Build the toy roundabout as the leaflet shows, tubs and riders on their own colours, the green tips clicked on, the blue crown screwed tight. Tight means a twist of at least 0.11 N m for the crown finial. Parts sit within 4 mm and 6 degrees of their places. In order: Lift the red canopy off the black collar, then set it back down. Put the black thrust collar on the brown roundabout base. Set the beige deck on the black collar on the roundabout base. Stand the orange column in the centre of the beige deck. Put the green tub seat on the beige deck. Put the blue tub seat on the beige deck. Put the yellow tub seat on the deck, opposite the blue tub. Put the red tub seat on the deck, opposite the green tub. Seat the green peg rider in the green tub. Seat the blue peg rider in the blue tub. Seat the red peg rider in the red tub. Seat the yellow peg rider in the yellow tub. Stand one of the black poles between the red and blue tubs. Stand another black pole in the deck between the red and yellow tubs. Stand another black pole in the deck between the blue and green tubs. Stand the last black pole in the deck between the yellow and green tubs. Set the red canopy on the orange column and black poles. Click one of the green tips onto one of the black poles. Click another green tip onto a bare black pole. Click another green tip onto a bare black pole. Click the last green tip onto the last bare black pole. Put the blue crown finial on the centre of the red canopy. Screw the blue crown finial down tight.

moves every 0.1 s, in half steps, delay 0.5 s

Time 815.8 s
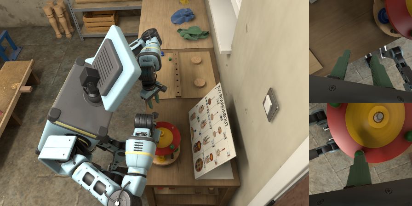C551 R482750387502599510597501475000e463713308 L489752448512599488433500425040e487706529

L520520600500480500500
L519520599500480500500
L518520600502480499500
L519520602502480499500
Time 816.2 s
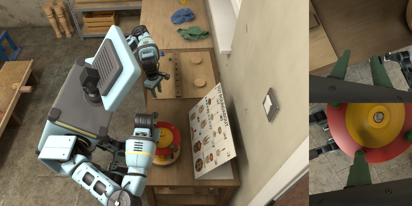C551 R481750387502599510597501475000e463713308 L493757471515598490445500417040e471713549

L520520600500482500500
L520520600500482500500
L520520600502480499500
L520520600502480499500
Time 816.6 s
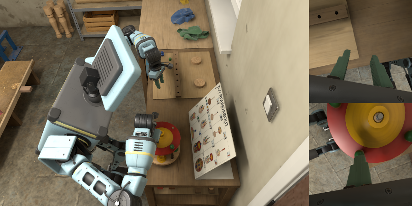C551 R481750387502599510597501475000e463713308 L498761493515598492458500409040e452721562

Re502500499 L520520600500480500500e461512506
L519520602500480500500e470512505
L519518602502480499500e477506505
L519520599502482499500e485502502
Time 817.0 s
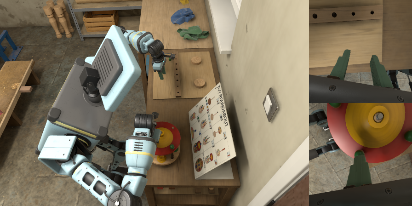C551 R481750387502599510597501475000e463713308 L502766516517598494471499404040e436725567

L520520600500482500500e494502501
L519522602500480500500e498500501
L520524600502480499500e504500500
L520526600502482499500e512500500
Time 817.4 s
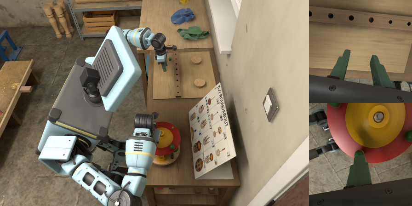C551 R481750387502599510597501475000e463713308 L507770538517598497486499401040e427727569

L519530594502484499500e518498498
L517536588500488500500e524498497
L515538569500492500500e523500495
L510540543
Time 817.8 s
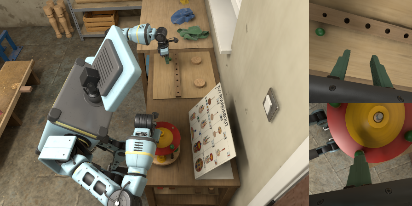C551 R482750387502599510597501475000e463713308 L511775561517599499501499400040e424727569

L507530519
L503514505502500499500
hold
L500498500
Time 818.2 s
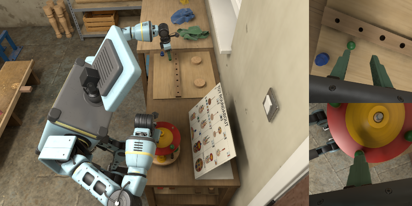C551 R481750387502599510597501475000e463713308 L515782581517599501511499401040e428727568

hold
L500506500
L499520498
L499528498
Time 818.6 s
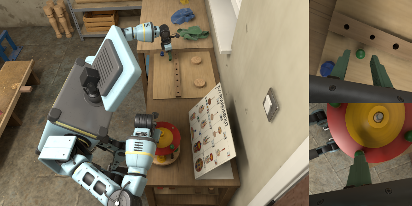C551 R482750387502599510597501475000e463713308 L516787585517599502512500401040e431727568

L500530500
L500528500
L500522500
L500512500
L500504500
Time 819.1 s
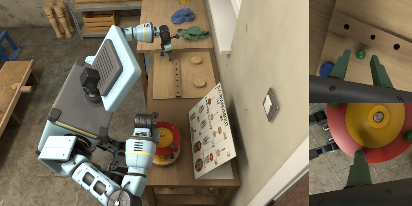C551 R481750387502599510597501475000e463713308 L516788586517598502512500401040e431727568

L500502500500500500460
hold
hold
hold
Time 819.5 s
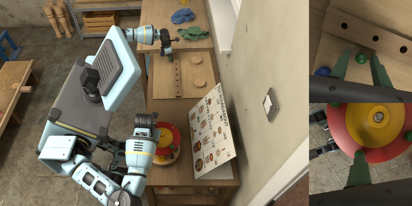C551 R482750387502599510597501475000e463713308 L516795585517599502512500401040e432727568

hold
hold
L500484496
L500462488
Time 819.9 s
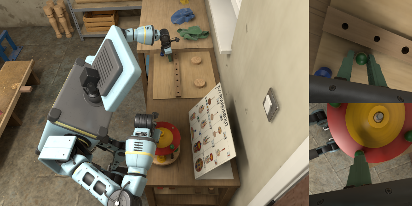C551 R481750387502599510597501475000e463713308 L516795586517598502512500401022e432727568

L500450462500506500500
L500450432500514500500
L498456414500522500500
L497464405498530501500
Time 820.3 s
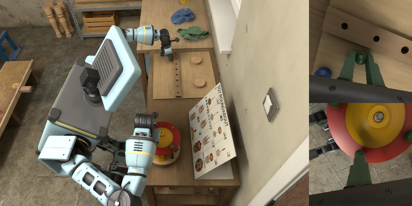C551 R481750387502599510597501475000e463713308 L516795585517599502512500401021e432727568

L497470398498536501500
Re502500499 L498474395500540500500e509506499
L498476395500540500500
L498474395498540501500
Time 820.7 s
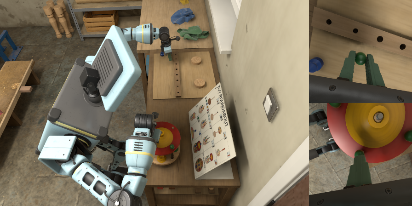C551 R481750387502599510597501475000e463713308 L516785575518598501505500400021e429727568

L498476395498540501500
L498478395498540501500
L496476396498540501500
L496476396498540501500e547490489
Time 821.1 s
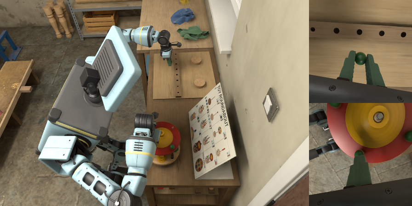C551 R481750387502599510597501475000e463713308 L515778552517598497477501403021e429727568

L499476397500540500500e555486487
L499476397499540498500
L496478396498540501500
L495478397498540501500
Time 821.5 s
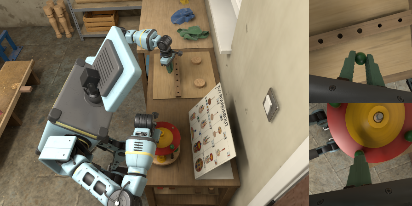C551 R482750387502599510597501475000e463713308 L514773529515598491449500414021e435726567

L497476398500540500500
L497476398500540500500
L497476398498540501500
L497476398498540501500
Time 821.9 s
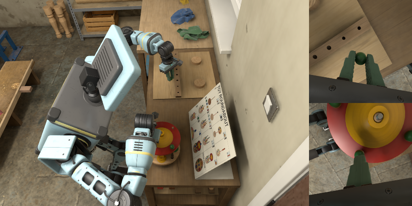C551 R482750387502599510597501475000e463712308 L513767506512598487425500433021e447724564

L496476396500540500500
L497476398499540498500
L497476398497540499500
L497476398498540501500
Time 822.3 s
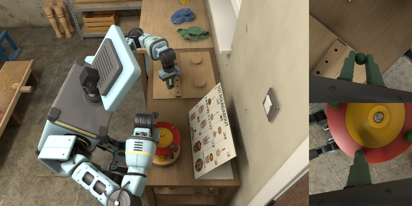C551 R481750387502599510597501475000e463712308 L512762483507599484409500459021e463722556

L497476398500540500500
L497476398499538498500
L497478398499538498500
Re501500502 L497482398500536500500e523422412
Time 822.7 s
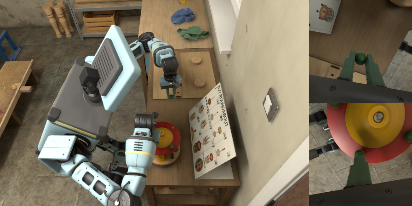C551 R482750387502599510597501475000e463712308 L512757463502599483401500485021e480721542

L497490401500528500500e515422418
L498496409497518499500e516470419
L499516434498510501500e515508441
L503524463499504498500e509512466
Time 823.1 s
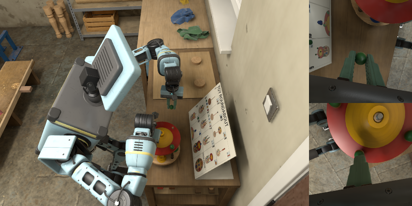C551 R482750387502599510597501475000e463712308 L511751437496598483402500520021e493718522

L499518484
hold
hold
hold
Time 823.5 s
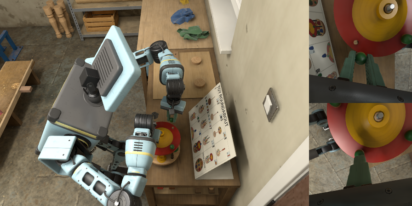C551 R481750387502599510597501475000e463713308 L509750416493598484408499538021e498708502

R498504501 L506506499502500499500
R498508504 L508512495
R498508504 L506514494502500499500
R498508501 L503512498
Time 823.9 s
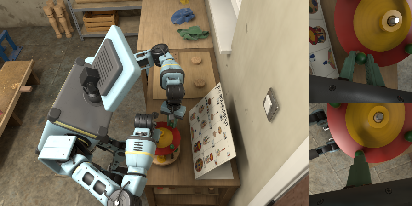C551 R481750387502599510597501475000e463712308 L510753413493598484408500539021e500709498

R500510500 L501512502
R500512500 L501514502
R500512500 L500516500
R500516500 L500520500
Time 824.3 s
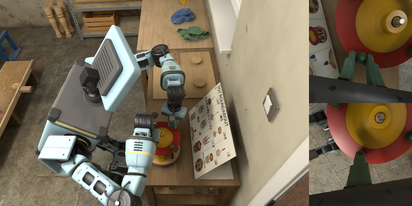C551 R481751387502599510597501475000e463713308 L511755412494599485408500539021e500710497

R500520500 L500524500
R502522499 L501528502
L503522501
hold
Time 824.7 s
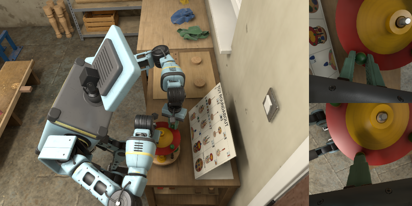C551 R481753387502599510597500475000e464714308 L511757412495599485408501539021e500711497

R502516499 L503516501
R502510499 L501510502
R502500499 L501504502
R500490500 L501502502
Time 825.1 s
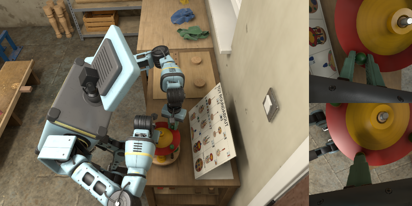C551 R481753387503599510597500475000e463714308 L511758412495599484408501539021e500712497

R500484500 L500500500
R500484500
R500490500
hold
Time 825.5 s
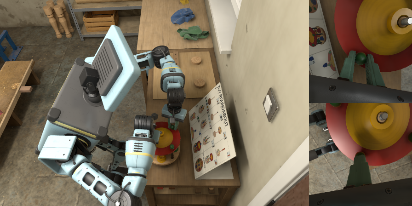C551 R481753387502599510597500475000e463714308 L511758412494599484408501539021e500712497

hold
hold
R502482492502500499500 L500500500500500500519
R501464478506500499540 L500496500
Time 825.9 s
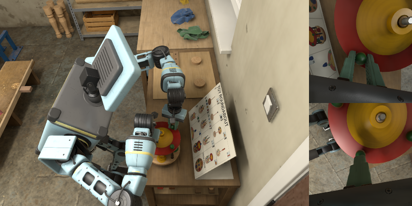C551 R481751387502599510597501475000e464713309 L511758412494599485408501539021e500712497

R500454455515500498540 L500480500
R503452432523500495540e425506425 L501462502500500500508e496474498
R502458416528500492540 L500458514
R501464412528500492540 L496462535
R502470409529500494540 L495476567
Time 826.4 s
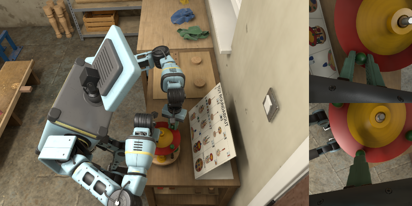C551 R481749387502599510597500475000e463712308 L511758412494599485408501539026e500712497

R504474408529500494540 L496492595502498499500
R503484411527500495533 L494504607503496501500e471508596
R503496418523500495500 L493512610504496500500e463508596
R501512441516500495500 L493516610504496500500e458514592
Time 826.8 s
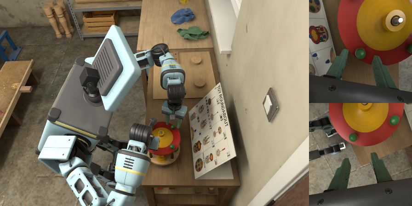C551 R481739373506596526597500475048e448714294 L511751414494599485408501539048e499708498

R500524467508500497500 L495518609504496500500e454518588
R501520487 L493520610503494501500e447522585
L493520610503494501500e439518583
L494518607504496500500
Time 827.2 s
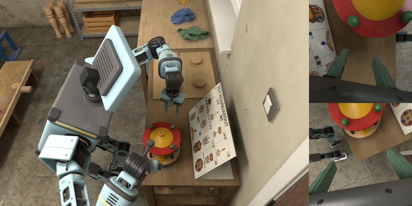C551 R482733352511588546597501476105e425721281 L510749432495599485407501537048e495709515

L494518607504496500500
L492520609504494500500
L493518610
L495518609502496499500
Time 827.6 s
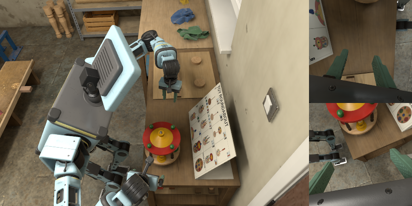C551 R482736344513584553597500476109e415723279 L509752457496599488406501534048e484712535

L494518607504494500500
L494518607504494500500
L494518607504496500500
L492518609504496500500
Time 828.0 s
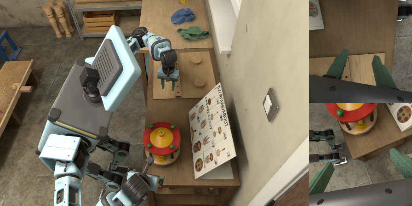C551 R482737344513584553597500476109e415723279 L508757481497599490405500530048e469717551

L494518607504494500500
L495518609
L495518609503496498500
L494518607503494498500
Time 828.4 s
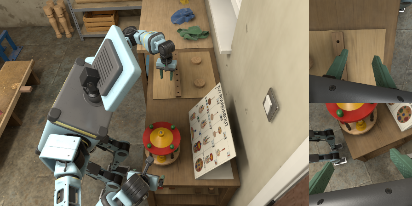C551 R482736344513584553597500476109e415723279 L507761505498600492404500527048e452722562

Re498500501 L494518607504494500500e462510507
L495518609504494500500e471508506
L494518607e477504505
L495518609504496500500e483502503
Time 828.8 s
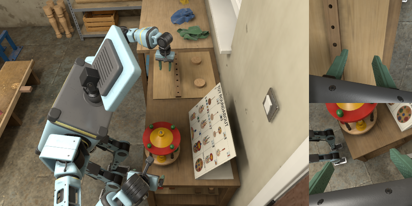C551 R482736344513584553597500476109e415723279 L505765529498600494403500524048e438725567

L495520609504494500500e489502502
L494522607503494498500e496502500
L494526607504496500500e503500501
L495532602504496500500e512500500
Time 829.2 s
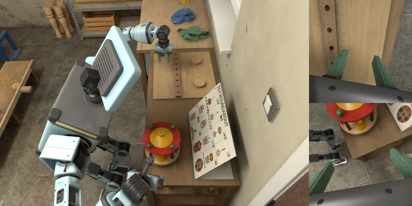C551 R482737344513584553597500476109e415723279 L504769554499600496402500519048e429726568

L498538591e520500497
L498540565
L499536536
L501522513
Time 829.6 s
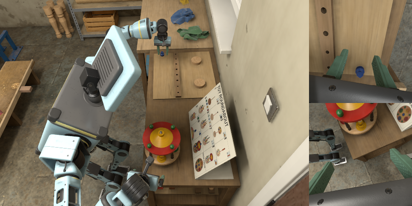C551 R482737344513584553597500476109e415723279 L503773578500600498401500516048e426726569

L502508503
hold
hold
L500518500
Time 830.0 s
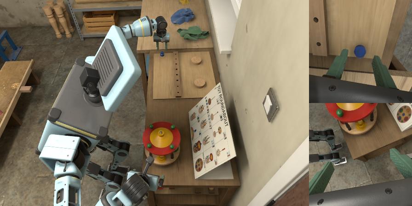C551 R482737344513584553597500476109e415723279 L502781597500600499401500514048e430726568

L500536500
L501544502
L500544500
L498536501
